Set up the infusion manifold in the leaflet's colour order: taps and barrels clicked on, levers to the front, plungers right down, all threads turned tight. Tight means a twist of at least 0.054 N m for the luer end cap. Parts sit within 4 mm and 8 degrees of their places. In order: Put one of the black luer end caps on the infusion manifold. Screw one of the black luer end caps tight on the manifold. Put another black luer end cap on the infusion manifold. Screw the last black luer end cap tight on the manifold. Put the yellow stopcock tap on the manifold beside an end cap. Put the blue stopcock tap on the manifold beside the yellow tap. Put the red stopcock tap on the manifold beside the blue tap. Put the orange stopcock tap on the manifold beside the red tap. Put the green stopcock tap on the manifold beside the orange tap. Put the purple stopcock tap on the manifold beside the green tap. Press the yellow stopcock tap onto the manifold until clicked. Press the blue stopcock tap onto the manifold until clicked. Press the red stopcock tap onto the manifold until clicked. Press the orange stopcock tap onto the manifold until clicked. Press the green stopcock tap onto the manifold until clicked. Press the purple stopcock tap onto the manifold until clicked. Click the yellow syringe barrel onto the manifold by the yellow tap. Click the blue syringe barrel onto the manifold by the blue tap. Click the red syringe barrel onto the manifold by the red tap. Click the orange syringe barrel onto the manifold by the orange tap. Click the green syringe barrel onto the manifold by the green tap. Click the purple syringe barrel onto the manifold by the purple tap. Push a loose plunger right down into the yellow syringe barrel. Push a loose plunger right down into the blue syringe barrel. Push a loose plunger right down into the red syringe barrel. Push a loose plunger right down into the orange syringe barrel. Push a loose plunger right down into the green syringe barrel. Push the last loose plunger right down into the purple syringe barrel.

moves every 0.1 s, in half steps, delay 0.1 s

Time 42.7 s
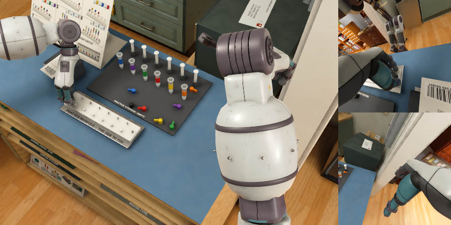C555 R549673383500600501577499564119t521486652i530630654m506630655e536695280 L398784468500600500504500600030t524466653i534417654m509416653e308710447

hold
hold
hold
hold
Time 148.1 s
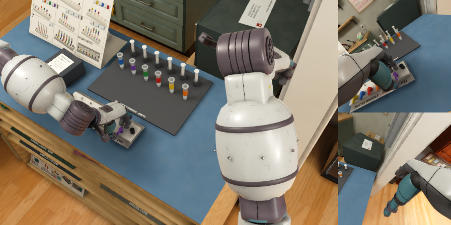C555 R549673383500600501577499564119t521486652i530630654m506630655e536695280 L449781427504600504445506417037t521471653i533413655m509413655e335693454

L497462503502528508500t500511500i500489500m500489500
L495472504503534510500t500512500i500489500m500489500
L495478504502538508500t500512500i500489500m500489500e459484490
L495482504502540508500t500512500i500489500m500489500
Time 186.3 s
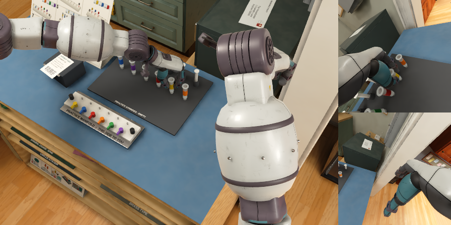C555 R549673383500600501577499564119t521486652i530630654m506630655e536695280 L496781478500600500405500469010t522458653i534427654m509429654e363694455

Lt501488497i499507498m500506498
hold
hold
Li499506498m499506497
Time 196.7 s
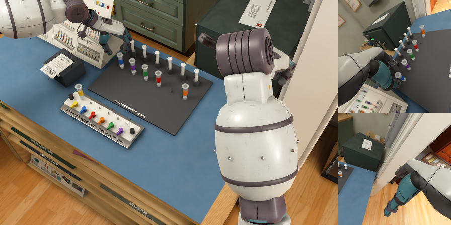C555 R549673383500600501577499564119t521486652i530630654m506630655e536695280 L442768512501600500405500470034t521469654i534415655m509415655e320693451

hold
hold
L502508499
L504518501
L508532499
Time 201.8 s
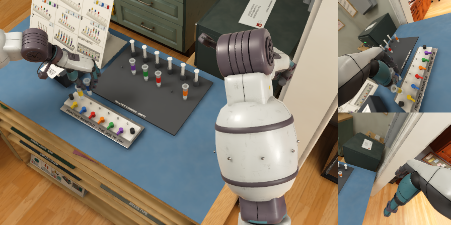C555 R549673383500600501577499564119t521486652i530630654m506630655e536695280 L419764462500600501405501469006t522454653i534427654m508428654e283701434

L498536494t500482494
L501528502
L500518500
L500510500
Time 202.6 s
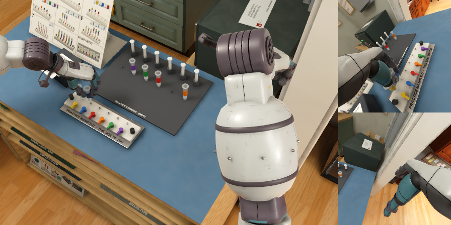C555 R549673383500600501577499564119t521486652i530630654m506630655e536695280 L418772461500600500405500469006t521454653i534428654m508428654e282702434

hold
L497502499501500497500
L497506497501500496500
L495512497501500496500
L497516499
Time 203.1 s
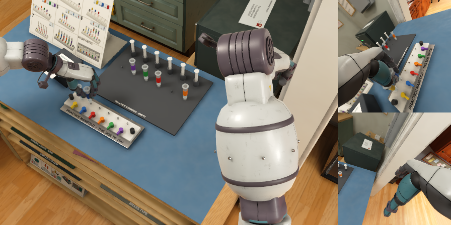C555 R549673383500600501577499564119t521486652i530630654m506630655e536695280 L418773460502600500405502469006t521454653i534428654m508428654e281702433

L498518501
L500518500
hold
L500512500
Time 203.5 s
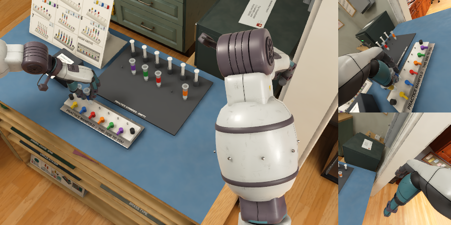C555 R549673383500600501577499564119t521486652i530630654m506630655e536695280 L418775460503600501405503469006t521454653i534428654m508428654e281703433

hold
hold
L498516501t503477491i498512496m500511495
L496524501t503475490
L496530501i497512495
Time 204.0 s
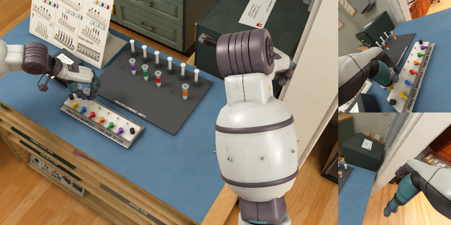C555 R549673383500600501577499564119t521486652i530630654m506630655e536695280 L418775460503600501405503469006t521454653i534428654m508428654e281703433

L494534502i497512496
hold
hold
L497522499
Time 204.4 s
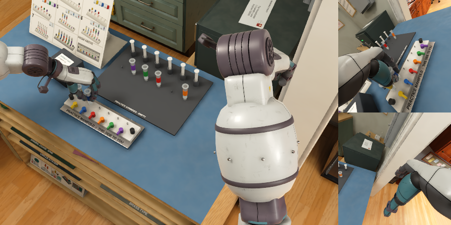C555 R549673382500600501577499564119t521486652i530630654m506630655e536695280 L417777460503600501405504469004t522452652i535428654m509427654e280703433

hold
hold
L500514500
L500506500t502479492i497511496
L502498499
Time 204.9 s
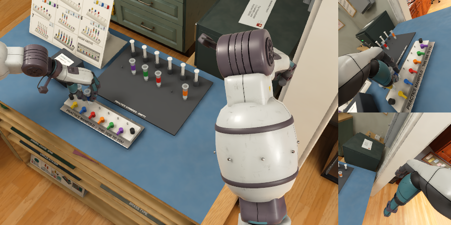C555 R549673382500600501577499564119t521486652i530630654m506630655e536695280 L417777460504600501405504469004t522452652i535428655m509427654e280703433

L502492499
Lt502480492i497511496m500511495
hold
hold
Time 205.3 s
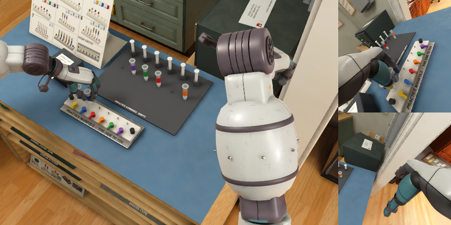C555 R549673383500600501577499564119t521486652i530630654m506630655e536695280 L417777460502600500405502469005t522452653i535427655m509427654e281703433

Lt502480493
Lt502481493
hold
L500500500
Lt501490497i498505498m500505498
Lt500499500i500499500m500500501
Lt500501500m500499500
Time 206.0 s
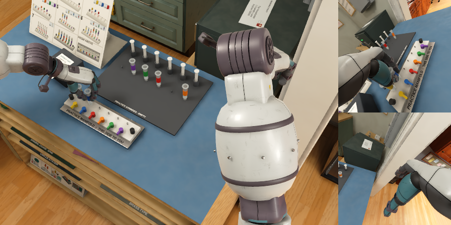C555 R549673383500600501577499564119t521486652i530630654m506630655e536695280 L418777460502600501405503469005t522453653i535427655m509427654e281703433

hold
Lt500501499i500500499m500499499
Li500499500m500499500
Lt500505500i500495500m500495500
Lt500510500i499491500m500490500
Lt500512501i498488500m500486500
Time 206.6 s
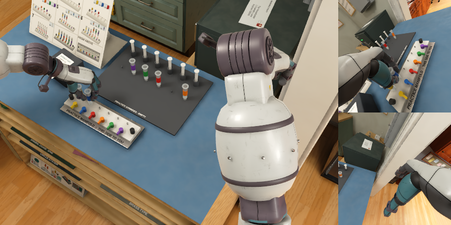C555 R549673383500600501577499564119t521486652i530630654m506630655e536695280 L418776460502600500405502469011t522456652i535424655m509425654e281703433

Li499494500m500492500
Li499499500m500499500
Lm500503500
hold
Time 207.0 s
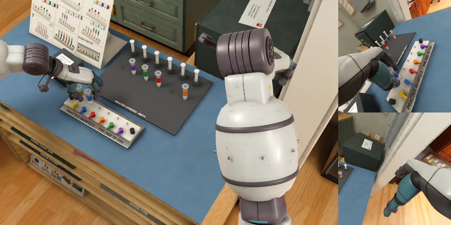C555 R549673383500600501577499564119t521486652i530630654m506630655e536695280 L418776460502600500405502469033t521467653i534415655m509413654e281703433

L500502500
L500496500
L500484500
L500464500
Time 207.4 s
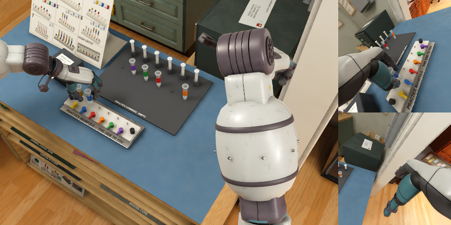C555 R549673383500600501577499564119t521486652i530630654m506630655e536695280 L418776460502600500405502469032t521468653i534416655m509416654e281703433

L500444500
L509432503t500501500i500499500m500499500
L526432509
L550444520e546474534
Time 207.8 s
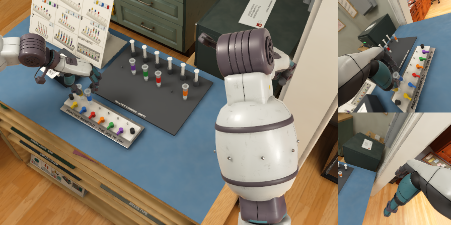C555 R549673383500600501577499564119t521486652i530630654m506630655e536695280 L419765461503600501405503469032t521468653i534416655m509415654e280702432

L575458531e572460548
L594472539501500502500
L601486541
L605494540501500502500
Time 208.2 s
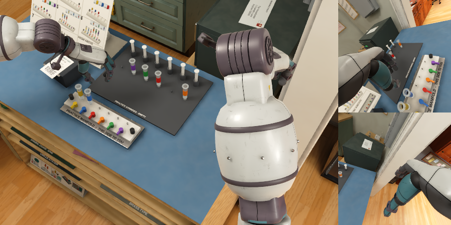C555 R549673383500600501577499564119t521486652i530630654m506630655e536694280 L434757467502600500405502469034t521469653i534415655m509415654e293695441

L603498541e606468542
L603504541e610468536
L601508541e610476530
L603514541500500500500e611484526
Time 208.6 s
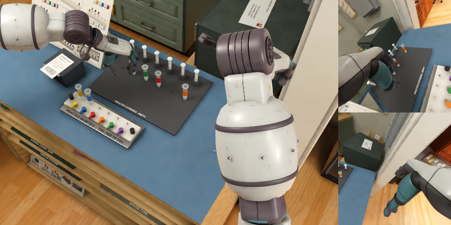C555 R549673383500600501577499564119t521486652i530630654m506630655e536695280 L455757475501600500405500469034t521469653i534415655m509415654e315689449

L601520541e607494520
L594526537e602502516
L582530533502500499500e592506511
L561532527e567510506
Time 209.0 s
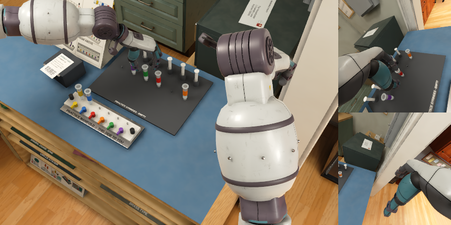C555 R549673383500600501577499564119t521486652i530630654m506630655e536695280 L474761483500600499405499469034t521469653i534415655m509415654e337687454

L539530517e543510503
L515530508e521508502
L503522503e504508501
L500514500
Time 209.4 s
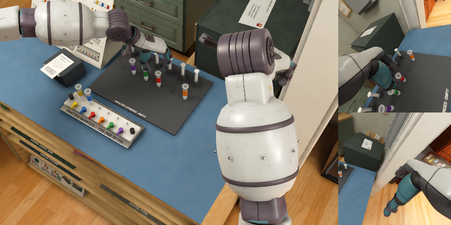C555 R549673383500600501577499564119t521486652i530630654m506630655e536695280 L482766486500600499405499469034t521469653i534415655m509415654e348688455

L497512499
L500506500
hold
L500502500
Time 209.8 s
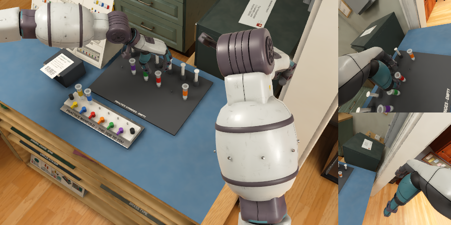C555 R549673383500600501577499564119t521486652i530630654m506630655e536694280 L482768486500600500405500469034t521469653i534415655m509415654e348689455

hold
hold
L502508499
L504516499
L506530500
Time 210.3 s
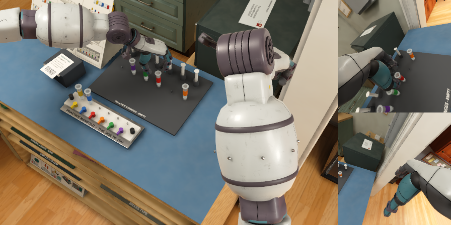C555 R549673383500600501577499564119t521486652i530630654m506630655e536695280 L482769486500600500405500469034t521469653i534415655m509415654e348690455

L508538499
L508544499
L504540501e511510501
L500532500
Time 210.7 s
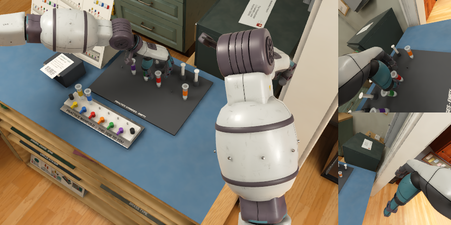C555 R549673383500600501577499564119t521486652i530630654m506630655e536695280 L483777486500600500405500469034t521469653i534415655m509415654e351693455

L500520500
L500510500
L500504500
hold
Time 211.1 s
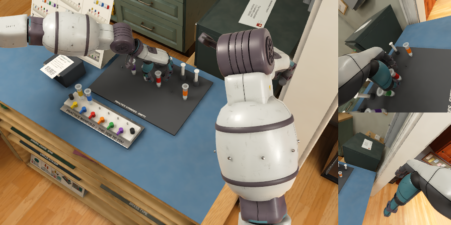C555 R549673383500600501577499564119t521486652i530630654m506630655e536695280 L483780486500600500405500469034t521469653i534415655m509415654e352694455

Lt500496500i500504500m500503500
Lt500494500i500505500m500505500
Li500505500
Lt500495500i500505500m500505500
Lt500495500i500505500m500505500
Li500505500m500505500
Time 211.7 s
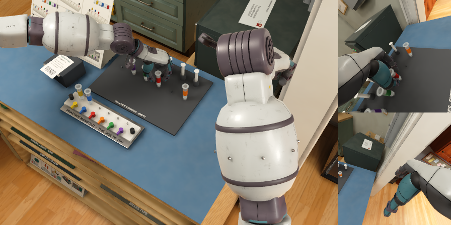C555 R549673383500600501577499564119t521486652i530630654m506630655e536695280 L483780486500600500405500469022t521463653i534421655m509420654e352694455

Lt500495500i500505500m500505500
Lt500495500i500505500m500505500
Lt500495500i500506500m500505500
Lt500500499i500501500m500505500
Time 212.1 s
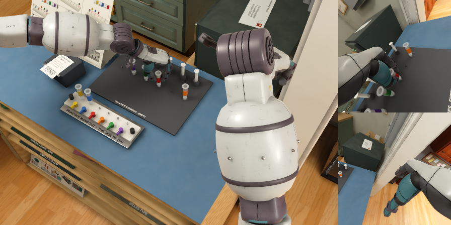C555 R549673383500600501577499564119t521486652i530630654m506630655e536695280 L483780486500600500405500469011t522458654i534426655m509426655e352694455

Lt500495498i499503499m500502499
Lt501487496i499505498m500504498
Lt502481494i499508497m500505496
Lt501486496i499507498
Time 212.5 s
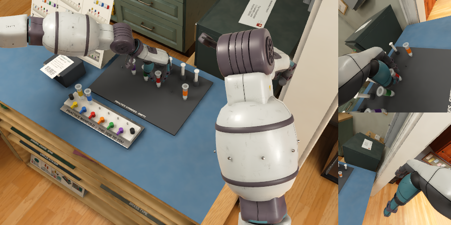C555 R549673383500600501577499564119t521486652i530630654m506630655e536695280 L483780486500600500405500469009t521457653i534428655m509428655e352694455

Lt501487496i498508497
Lt501487496
hold
Lt502486496
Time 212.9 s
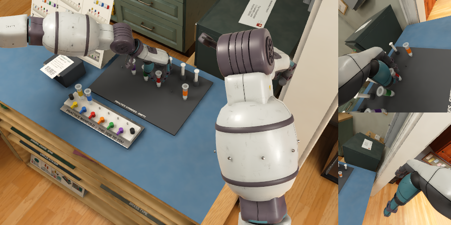C555 R549673383500600501577499564119t521486652i530630654m506630655e536695280 L483780486500600500405500469007t521456653i534428655m509428654e352694455

Lt502485496
Lm499506498
Lt502485495i499509497
Lt502485495
L500494500t502485495m500507497
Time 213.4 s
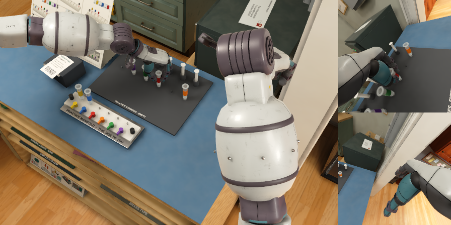C555 R549673383500600501577499564119t521486652i530630654m506630655e536695280 L483780486500600500405500469007t521455653i534428655m508428654e352694455

L500484500t502485495
L495468497i497510497m500508497
L487450493
L470440484t502484494e461474498
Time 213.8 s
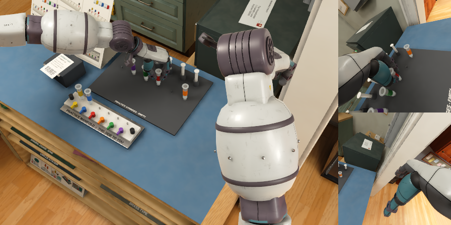C555 R549673383500600501577499564119t521486652i530630654m506630655e536695280 L483776486500600500405500469006t522455653i534428655m509428654e351693455

L446442469t502483494i498510496m500508496e437470495
L423454457i498511496
L411466451
L406478448
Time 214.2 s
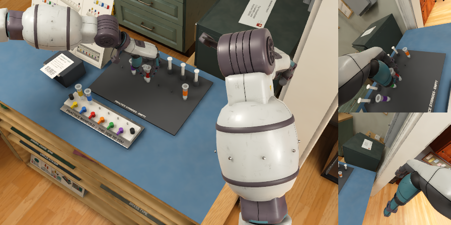C555 R549673383500600501577499564119t521486652i530630654m506630655e536694280 L471766479500600500405501469006t522455653i534428655m509428654e338688454

L406486448e397506480
L405494446e400506475
L405498446
L405500446
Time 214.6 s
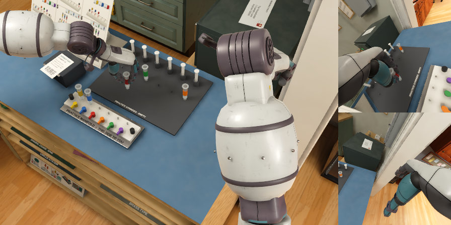C555 R549673383500600501577499564119t521486652i530630654m506630655e536695280 L452763469501600501405501469006t522455653i534428655m509428654e317690450

L403512445
L411516451
L422522458
L442526470
